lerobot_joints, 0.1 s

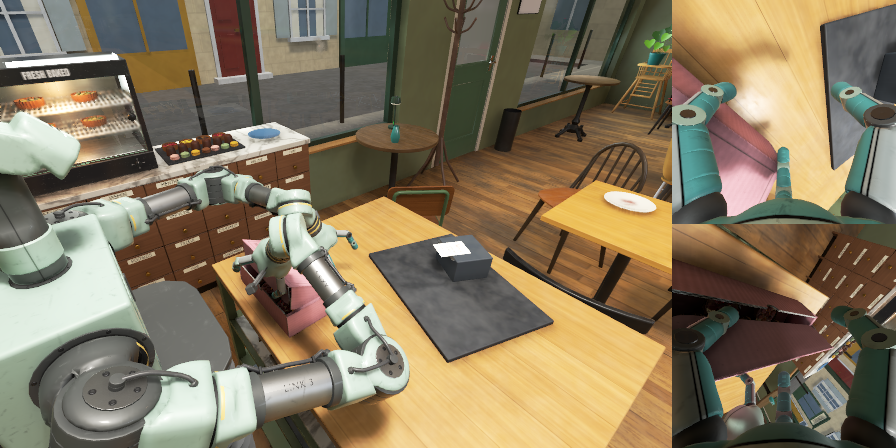R joints 67 15 -60 121 -135 100 157, 381 100 131, 1 62 -79, 2 79 62, 114, tips 0 -64 147, 57 33 147, -57 33 146. L joints 83 26 -83 104 -152 99 45, 584 62 79, 46 -11 -88, 88 -1 47, 115, tips 0 65 147, 56 -33 146, -56 -34 147. Torso joints 344. Base. Camera 116 -522 687, 52 66 -54, 78 -62 0
{"right_j1.pos": 66.6, "right_j2.pos": 15.2, "right_j3.pos": -59.9, "right_j4.pos": 121.1, "right_j5.pos": -135.0, "right_j6.pos": 100.1, "right_j7.pos": 156.7, "right_grip.pos": 80, "right_thumb_x.pos": 0.0, "right_thumb_y.pos": -63.6, "right_thumb_z.pos": 146.9, "right_index_x.pos": 56.5, "right_index_y.pos": 32.6, "right_index_z.pos": 146.7, "right_middle_x.pos": -57.2, "right_middle_y.pos": 32.9, "right_middle_z.pos": 146.4, "left_j1.pos": 82.8, "left_j2.pos": 26.4, "left_j3.pos": -83.4, "left_j4.pos": 104.1, "left_j5.pos": -151.5, "left_j6.pos": 98.7, "left_j7.pos": 45.4, "left_grip.pos": 81, "left_thumb_x.pos": 0.0, "left_thumb_y.pos": 65.3, "left_thumb_z.pos": 146.7, "left_index_x.pos": 56.5, "left_index_y.pos": -33.4, "left_index_z.pos": 146.5, "left_middle_x.pos": -56.4, "left_middle_y.pos": -33.6, "left_middle_z.pos": 146.8, "t1.pos": 344.2, "forward.pos": 0.0, "left.pos": 0.0, "turn_left.pos": 0.0}

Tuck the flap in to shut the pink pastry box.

{"right_j1.pos": 74.2, "right_j2.pos": 10.6, "right_j3.pos": -67.0, "right_j4.pos": 116.3, "right_j5.pos": -135.3, "right_j6.pos": 106.1, "right_j7.pos": 154.5, "right_grip.pos": 80, "right_thumb_x.pos": 0.0, "right_thumb_y.pos": -63.6, "right_thumb_z.pos": 146.4, "right_index_x.pos": 56.4, "right_index_y.pos": 32.4, "right_index_z.pos": 146.3, "right_middle_x.pos": -57.9, "right_middle_y.pos": 33.4, "right_middle_z.pos": 146.3, "left_j1.pos": 82.8, "left_j2.pos": 26.3, "left_j3.pos": -83.6, "left_j4.pos": 104.4, "left_j5.pos": -151.6, "left_j6.pos": 99.1, "left_j7.pos": 45.7, "left_grip.pos": 84, "left_thumb_x.pos": 0.0, "left_thumb_y.pos": 65.7, "left_thumb_z.pos": 146.7, "left_index_x.pos": 56.7, "left_index_y.pos": -37.7, "left_index_z.pos": 145.9, "left_middle_x.pos": -58.2, "left_middle_y.pos": -38.3, "left_middle_z.pos": 146.1, "t1.pos": 344.1, "forward.pos": 0.1, "left.pos": 0.1, "turn_left.pos": 0.0}
